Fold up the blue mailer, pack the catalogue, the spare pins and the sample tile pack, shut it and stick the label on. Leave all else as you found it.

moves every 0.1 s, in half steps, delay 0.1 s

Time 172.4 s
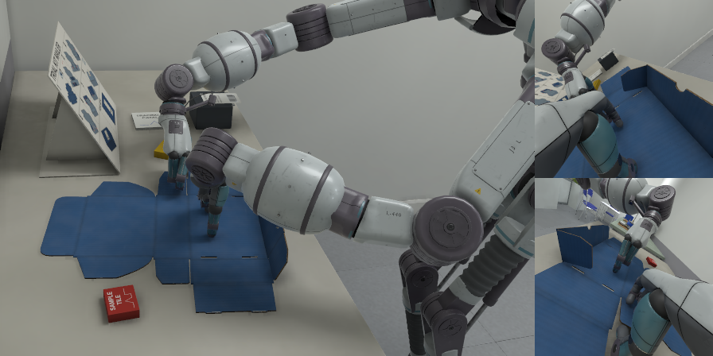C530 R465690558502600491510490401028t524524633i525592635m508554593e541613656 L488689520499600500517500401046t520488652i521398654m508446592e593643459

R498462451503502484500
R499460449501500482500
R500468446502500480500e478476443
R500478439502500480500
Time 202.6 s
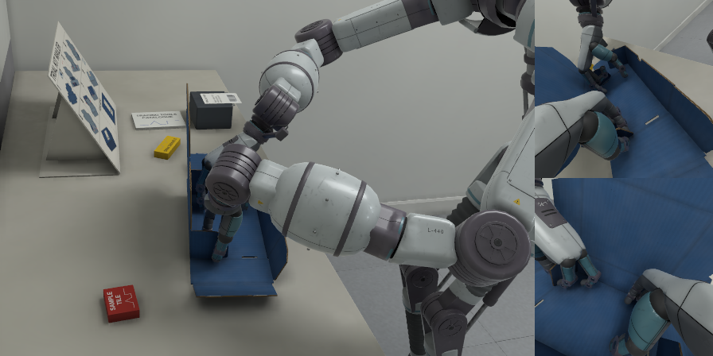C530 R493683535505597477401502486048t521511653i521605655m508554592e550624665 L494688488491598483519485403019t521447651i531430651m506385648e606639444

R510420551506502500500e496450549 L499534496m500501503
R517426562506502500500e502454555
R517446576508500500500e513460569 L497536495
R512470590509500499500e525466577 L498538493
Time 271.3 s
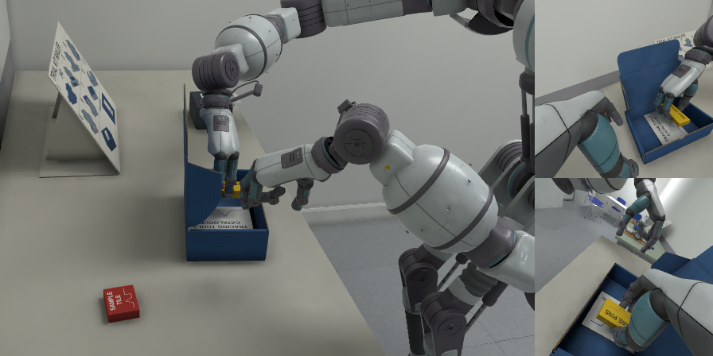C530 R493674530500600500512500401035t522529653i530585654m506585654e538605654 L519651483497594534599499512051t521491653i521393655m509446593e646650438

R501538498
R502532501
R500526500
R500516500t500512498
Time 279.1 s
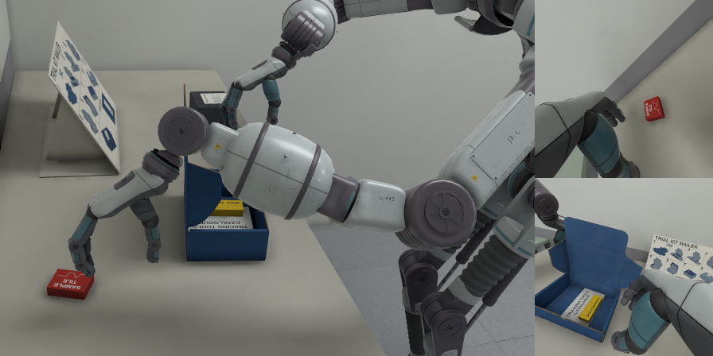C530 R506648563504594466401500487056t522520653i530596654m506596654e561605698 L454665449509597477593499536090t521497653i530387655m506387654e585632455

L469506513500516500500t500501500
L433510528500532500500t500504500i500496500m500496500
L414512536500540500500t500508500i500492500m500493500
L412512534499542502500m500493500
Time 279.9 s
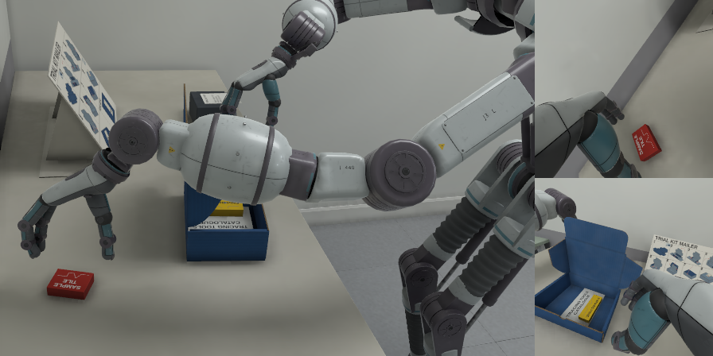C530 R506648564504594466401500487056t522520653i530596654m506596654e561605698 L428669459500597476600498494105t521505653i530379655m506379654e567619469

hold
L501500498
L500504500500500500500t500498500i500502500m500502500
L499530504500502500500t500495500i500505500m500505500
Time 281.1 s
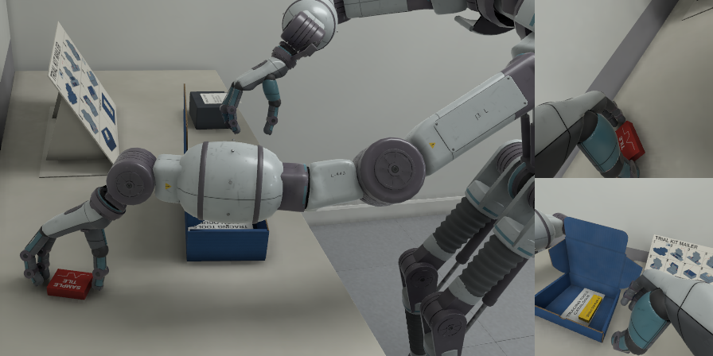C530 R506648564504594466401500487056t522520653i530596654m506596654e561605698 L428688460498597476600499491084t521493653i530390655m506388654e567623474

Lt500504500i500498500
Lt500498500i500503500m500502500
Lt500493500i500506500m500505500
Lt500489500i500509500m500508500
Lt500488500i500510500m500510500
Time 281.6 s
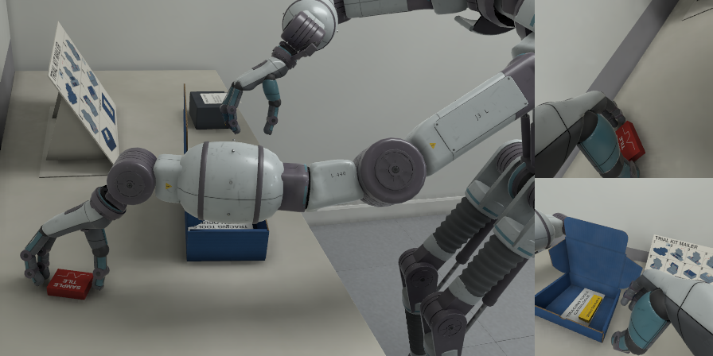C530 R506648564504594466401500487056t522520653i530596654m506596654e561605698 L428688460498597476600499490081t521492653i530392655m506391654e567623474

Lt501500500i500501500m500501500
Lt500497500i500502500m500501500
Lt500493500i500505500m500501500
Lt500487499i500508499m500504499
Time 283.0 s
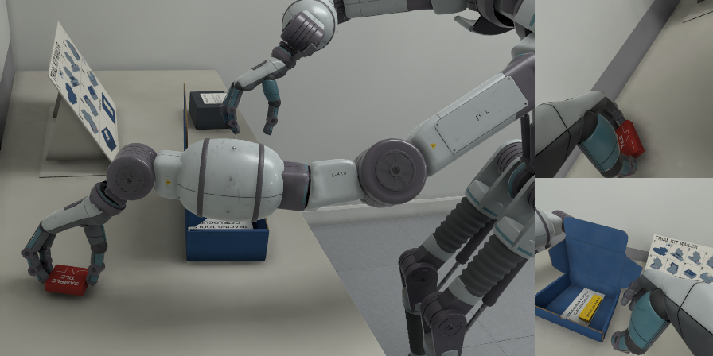C530 R506648564504594466401500487056t522520653i530596654m506596654e561605698 L427682460498597476600500490066t521484653i530398654m506398654e567623471

L521396494
L541406488
L572440478501498498500
L593468470501496498500
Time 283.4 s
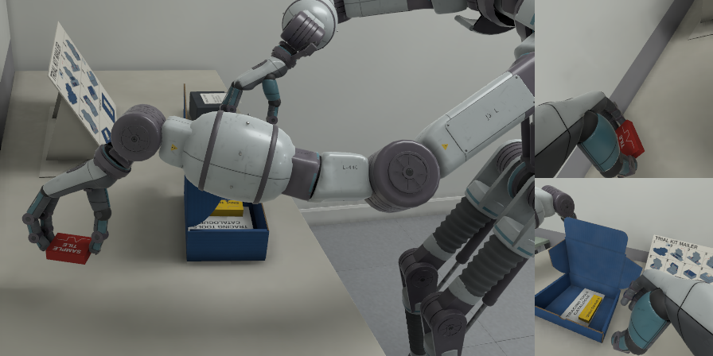C530 R506648564504594466401500487056t522520653i530596654m506596654e561604698 L433662458498597475600500491066t521484653i530398654m506398654e574622460

L608488468501494498500
L610494475502494499500
L610498488502494499500
L611500500501494496500
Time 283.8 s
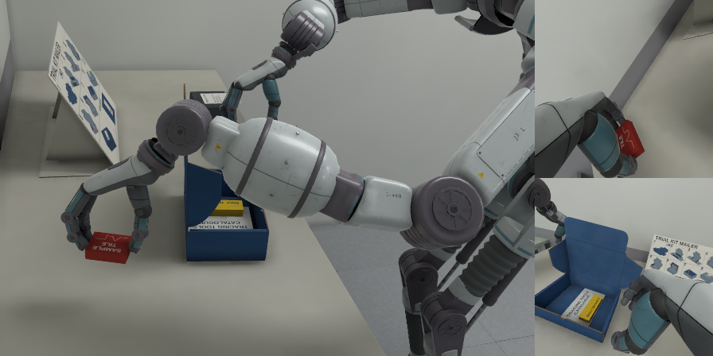C530 R506648563504594466401500487056t522520653i530596654m506596654e561604698 L454659453498597475600501494066t521484653i530398654m506398654e593631447

L611502513501494496500e586522451
L610502523
L611502527501496498500
L610504529501494496500
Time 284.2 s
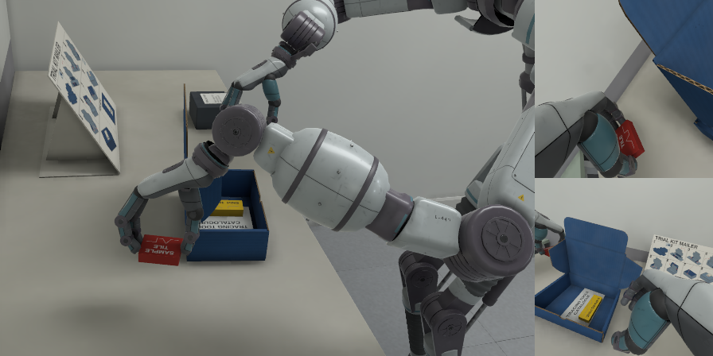C530 R506648564504594466401500487056t522520653i530596654m506596654e561604698 L476659456499597475600501497066t521484653i530398654m506398654e611636438

L608504529501494496500
L608502531501494496500
L605502538501494498500
L601502547501494498500
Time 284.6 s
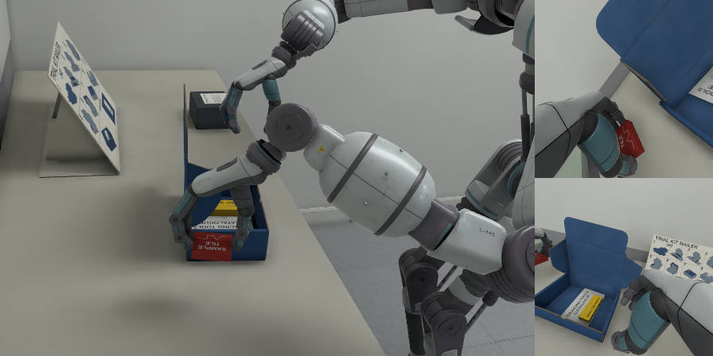C530 R506648564504594466401500487056t522520653i530596654m506596654e561604698 L498659462500597475600501502066t521484653i530398654m506398654e627638432

L589504565501494496500
L577504578501494496500
L557506593501494498500
L542506603499494498500e478534539
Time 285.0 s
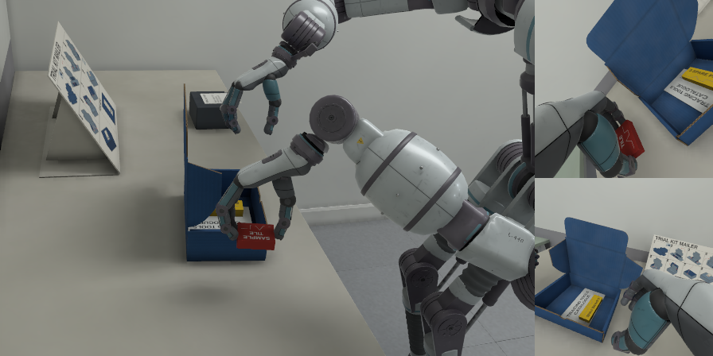C530 R506648564504594466401500487056t522520653i530596654m506596654e561604698 L516659476501597476600501506066t521484653i530398654m506398654e634643434

L519506608501492498500e452540554
L497506608501492498500e436540566
L462508597
L432504586501496498500
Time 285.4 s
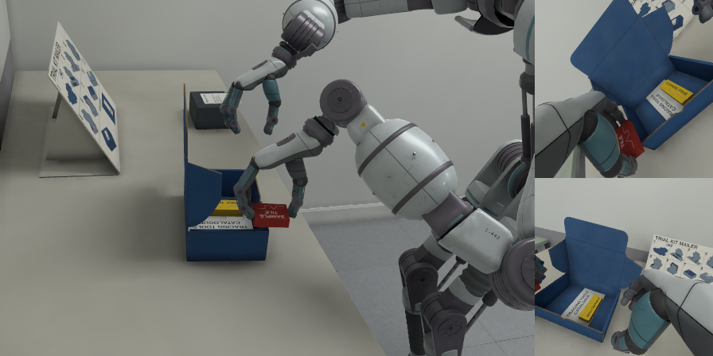C530 R506648564504594466401500487056t522520653i530596654m506596654e561605698 L518661497502597476599500511066t521484653i530399654m506398654e622650446

L417506575501496498500
L417506567500496500500
L445502542
hold
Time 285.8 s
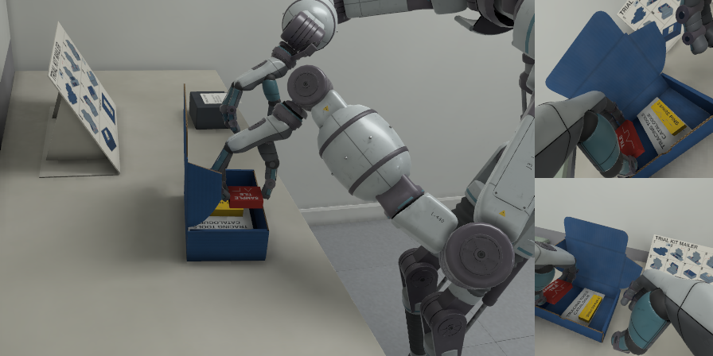C530 R506648564504594466401500487056t522520653i530596654m506596654e561605698 L504662510504597476599499513066t521484653i530398654m506398654e608653458

hold
hold
hold
hold
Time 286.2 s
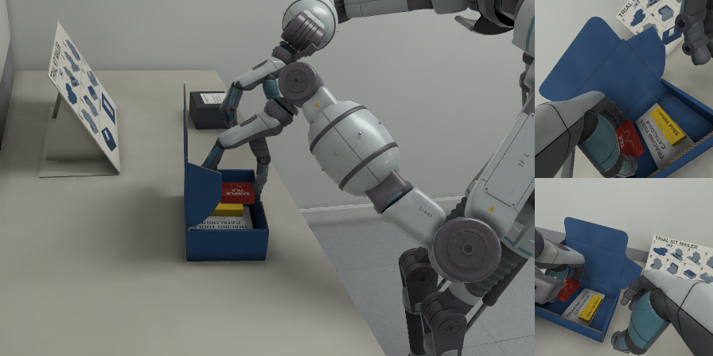C530 R506648563504594466401500487056t522520653i530596654m506596654e561604698 L502661512503597476599500513066t521484653i530398654m506398654e606653460

L498502501
hold
hold
hold
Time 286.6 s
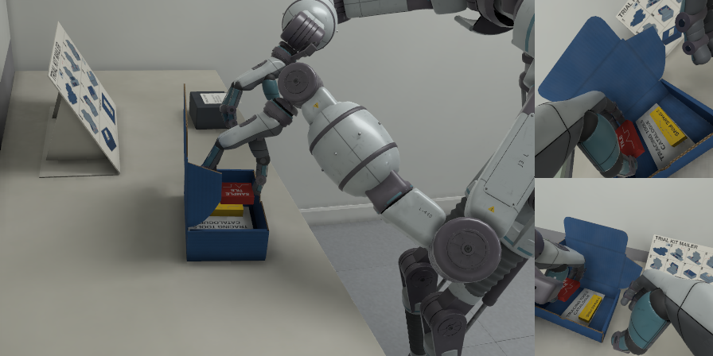C530 R506648564504594466401500487056t522520653i530596654m506596654e561605698 L501662512503597476599500513066t521484653i530398654m506398654e606653460

L480504511
L464512522500498500500
L466534521
L483558514
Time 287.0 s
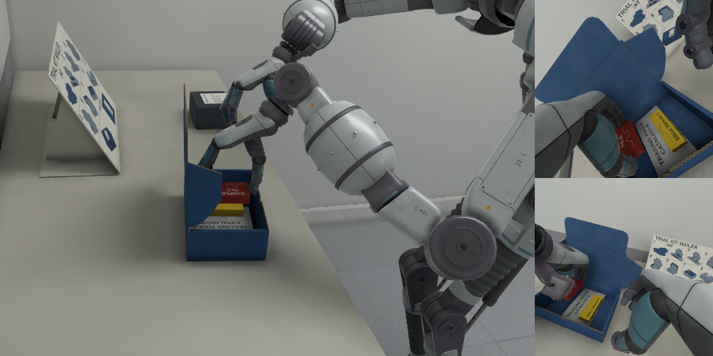C530 R506648563504594466401500487056t522520653i530596654m506596654e561604698 L497663515504597476599500514066t521484653i530398654m506398654e603653464

L497574503e525516501
L501572498e526514497
L501562496t502488499
L502552501
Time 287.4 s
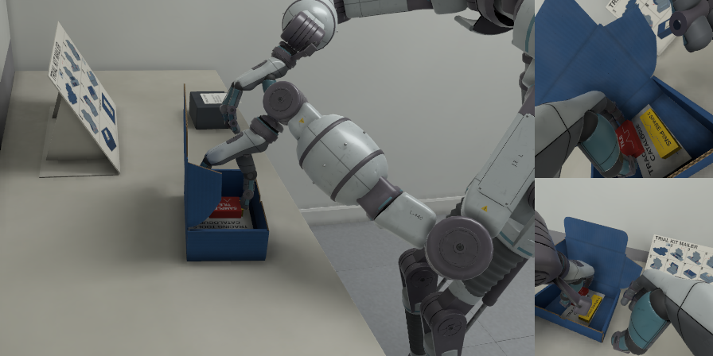C530 R506648563504594466401500487056t522520653i530596654m506596654e561605698 L496677516504597476599500514066t521484653i530398654m506398654e607656465

L499538502
L500530500
L501518498
hold
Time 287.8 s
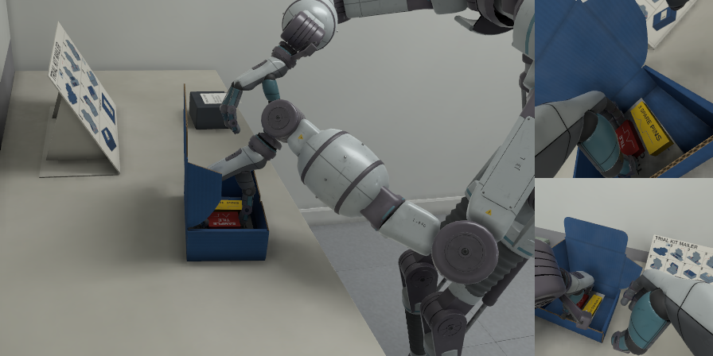C530 R506648564504594466401500487056t522520653i530596654m506596654e561604698 L496685516504597476599500514066t522484653i530399654m506398654e610658466

hold
L500504500
Lt500491499i500506500m500503499
Lt500497500i500502500m500501500
L500502500t501500500i500499500m500499500
Lt500501500
L500498500i500499500m500499500
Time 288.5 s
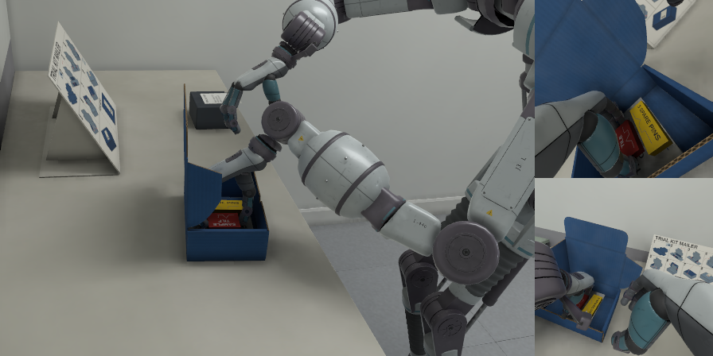C530 R506648564504594466401500487056t522520653i530596654m506596654e561605698 L496685516503597476599500514068t522485653i530397654m506397654e610658466

L500488500t500501500i500499500m500499500
L500474500t500503500i500497500m500497500
L500444500t500508500i500493500m500493500
L502420499t500510500i500492500m500492500e473480492
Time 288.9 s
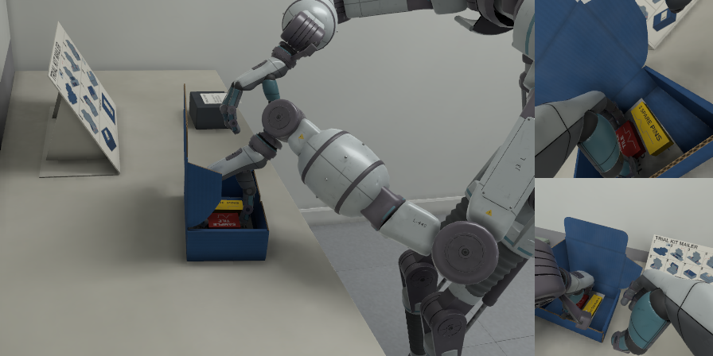C530 R506648564504594466401500487056t522520653i530596654m506596654e561605698 L496682516503597476599500514072t522487653i530395654m506395654e608657465

L516410496510500501500t499507500e487482481
L534422492523500501500i500498500
L555448485539500503500
L568474483548500506500
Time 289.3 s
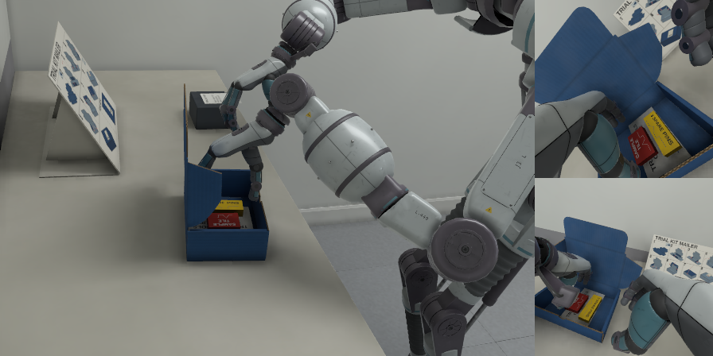C530 R506648564504594466401500487056t522520653i530596654m506596654e561605698 L500665515502599486599500514087t521496653i530388654m506389654e611656461

L579492480555500506500
L579494482556500507500
L577494482556500507500
L572498484553500506500
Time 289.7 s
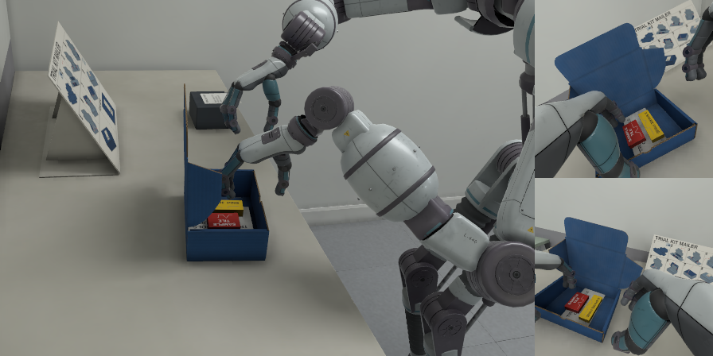C530 R506648563504594466401500487056t522520653i530596654m506596654e561605698 L513662514497598518599500514087t521496653i530388654m506388654e630660455

L548500487534498504500
hold
L500500500
hold
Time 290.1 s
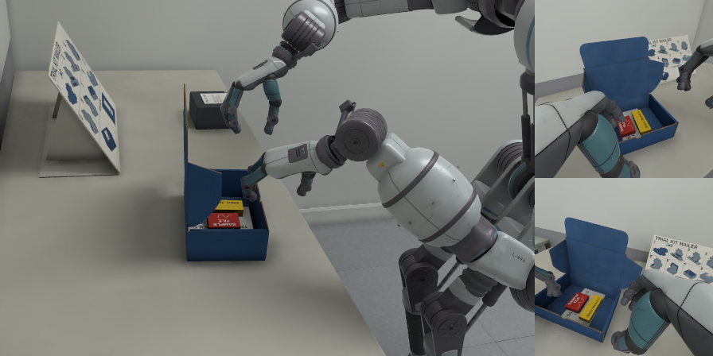C530 R506648563504594466401500487056t522520653i530596654m506596654e561605698 L523661512493591542599501514087t521496653i530388654m506388654e648663453

hold
hold
L504500499
L504500499
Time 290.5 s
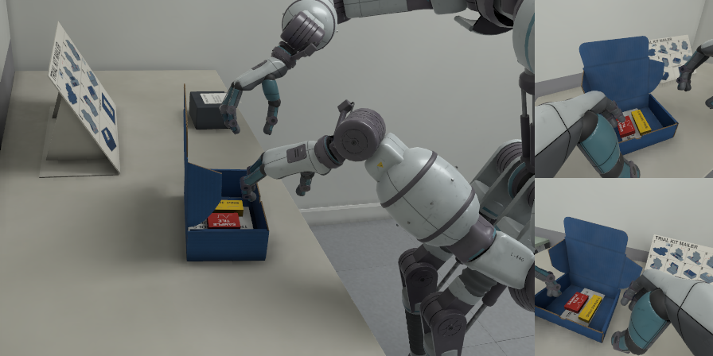C530 R506648564504594466401500487056t522520653i530596654m506596654e561605698 L523661513494591542599500515087t521496653i530388654m506388654e647663453

hold
hold
L500500500
Lt500502501i499497501m500507499
Lt500507501i496492501m500527489
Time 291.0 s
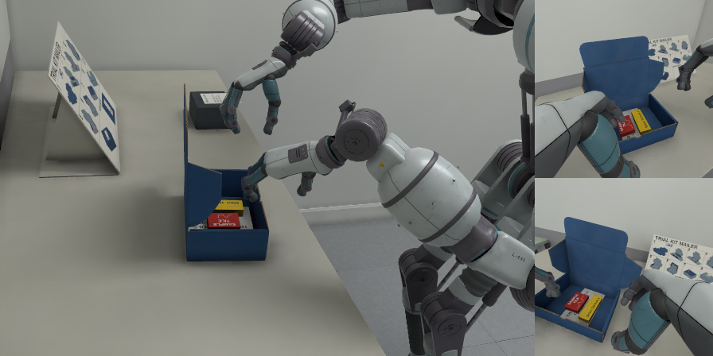C530 R506648564504594466401500487056t522520653i530596654m506596654e561605698 L523661512494591542599500515087t521496653i530388654m506389654e648663453

Lt500513500i494487500m502551463
Lt500514499i493489499m503548446
Lt500511498i495491498m503528452
hold
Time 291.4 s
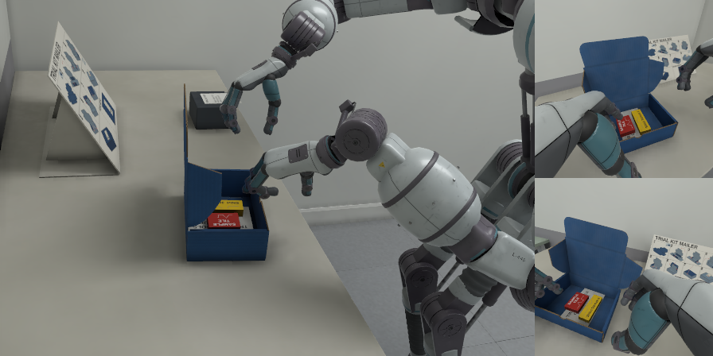C530 R506648564504594466401500487056t522520653i530596654m506596654e561605698 L523661512494591542599500515082t521510653i523374654m508442610e648663453

Lm500501491
hold
Lm500500499
hold
hold
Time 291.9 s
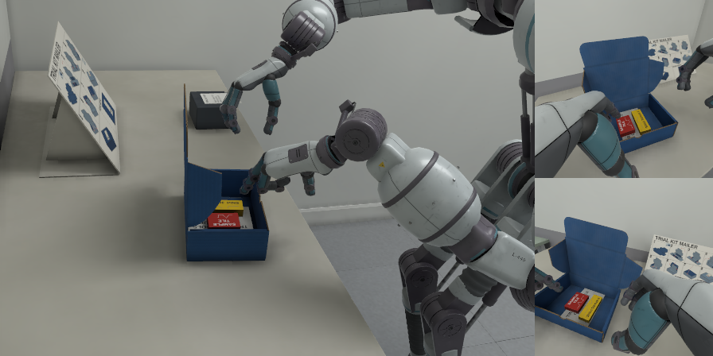C530 R506648564504594466401500487056t522520653i530596654m506596654e561605698 L523661512494591542599500515085t521514652i522371653m508445593e648663453

R461502524482500499500t500498500i500502500m500502500 L499510502t500494502i500509502
R423502548466498496500t500495500i500505500m500505500 L499520502t500490502i500512502
R400502568456498493500t500492500i500509500m500509500 L499524504t500487501i500514501
R406500563456500495500t500489500i500511500m500510500e544486549 L499520504500502500500t500488500i500511500
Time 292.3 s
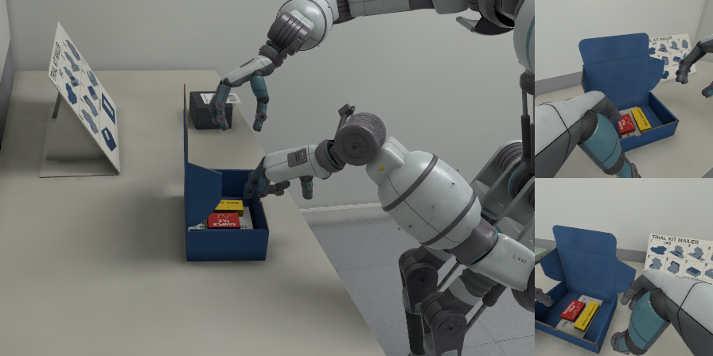C530 R495648570508586450401500486064t521516653i530601654m506601654e568604706 L523664513494591542599500514070t521504654i522383655m508445593e649663454

R437500543470502497500t500489500i500511500m500511500 L499518502t500491499i500510500
R472500517t500492500 L499518498t500491500i500506500
R496498501 L499516498t500495500i500506500
L501514498t500495500
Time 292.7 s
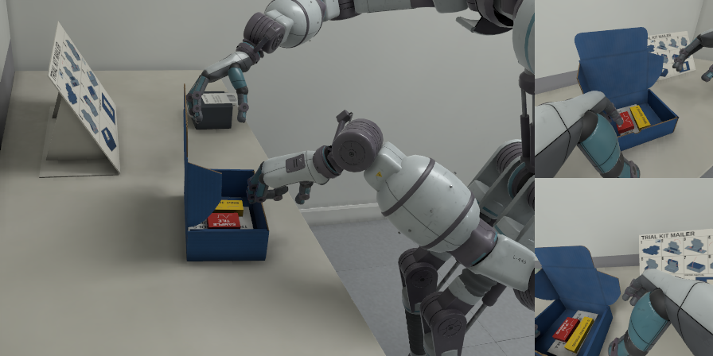C530 R486648575509579439401500486086t521505653i530611654m506611654e571602709 L523668513495591542599500514054t521493653i522393654m508445593e650664454

L502514501t500496500
L499514502t500499500i500502500
L500514500t500496500i500506500m500500498
L500514500t500498500i499500500m500501500
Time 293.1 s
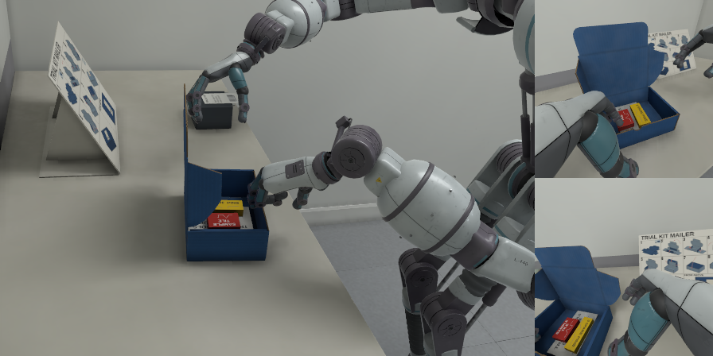C530 R486648575508579439401500486086t521505653i530611654m506611654e571602710 L523671513495591542599500514049t521490653i522397654m508445593e652664455

L501514498i500499500m500501500
L500514500i500497500m500500501
L500514500
L499516502
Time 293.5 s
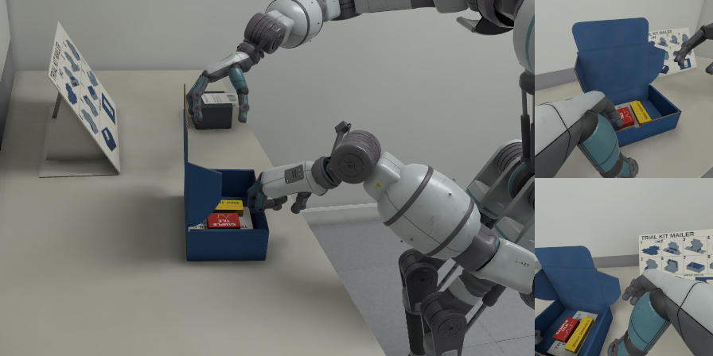C530 R486648575508579439401500486086t521505653i530611654m506611654e571602710 L523673513494591542599500514048t521489653i521396654m508446593e653665455

L500514500
L500514500
hold
hold
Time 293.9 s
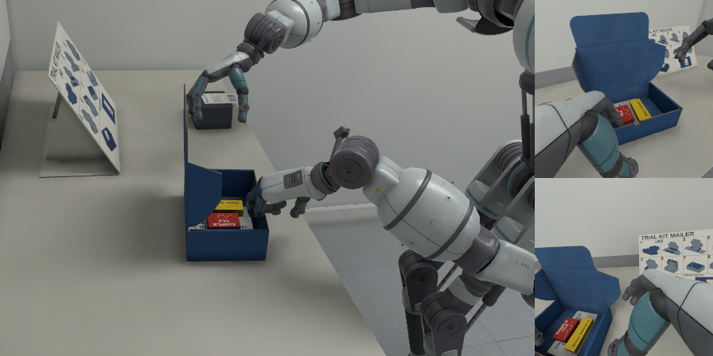C530 R486648575508579439401500486086t521505653i530611654m506612654e571602710 L523676513495591542599500514048t521489653i521396654m508446593e654665456

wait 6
L498500499
hold
hold
hold
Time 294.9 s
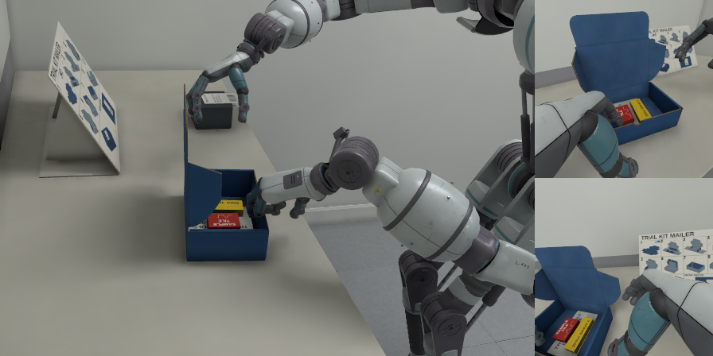C530 R486648575508579439401500486086t521505653i530611654m506612654e571602710 L523676513494591542599500514048t521489653i521396654m508446593e654665456

L500504500
L500508500
L499514502
L500514500
L500516500
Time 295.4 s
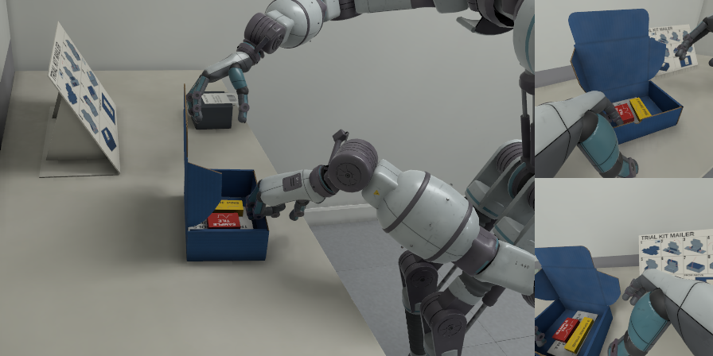C530 R486648575508579439401500486086t521505653i530611654m506612654e571602710 L523678513494591542599500513048t521489653i521396654m508446593e655665457

L500518500
L502522501
L502526501
hold
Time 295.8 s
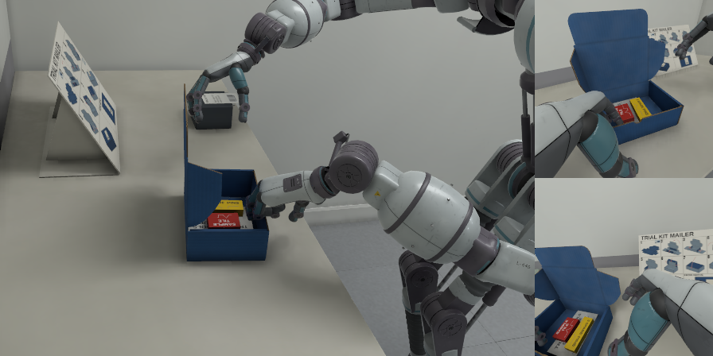C530 R487648575508579439401500486086t521505653i530611654m506612654e571602710 L523679513493591541599502513048t521489653i521396654m508446591e655665457

L502526501504498495500m500500503
hold
hold
R454504486490500499500 Lm501500504
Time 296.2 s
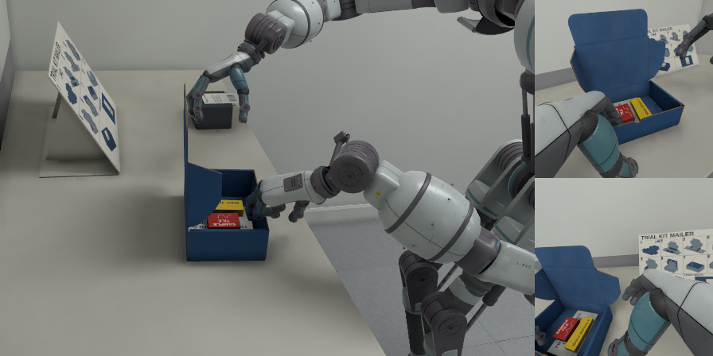C530 R487648575508579439401500486086t521505653i530611654m506612654e571602709 L523679513492591540599503514048t521489653i521396654m508446591e655666457

R417508471482500499500 L502528501
R420510453480498496500 L500530500
R455504442486500498500 Lm500501504
R505502456 Lm500500505
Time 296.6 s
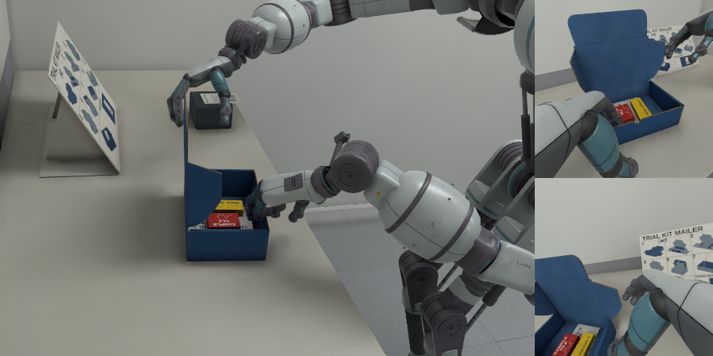C530 R474649567510571431401500485086t521505653i530611654m506612654e564607701 L522679513492592539599503514047t521489653i521396654m509446591e655666457

R544500478e514510508 L502530499
R568502498499502502500
R575506500499502504500 Lm500499505
R576518483501508509500
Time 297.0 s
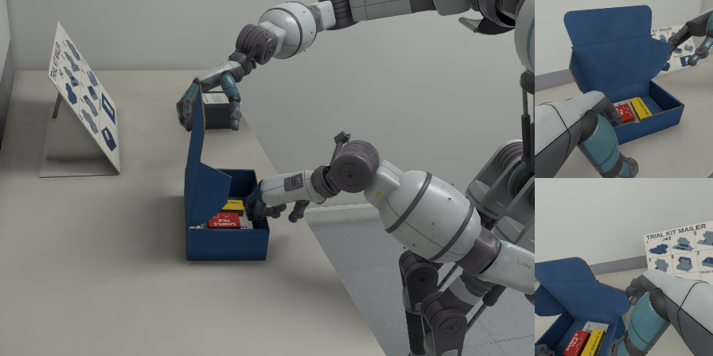C530 R486649565508571430401498487087t521504653i530613654m506612654e570610704 L523679513492592539599503514047t521489653i521396654m509447592e656666457

R568520462505516516500 Lm500498506
R550514440511520524500i500497501
R524504428518522531500i500496501
R501498421523522534500e475576409
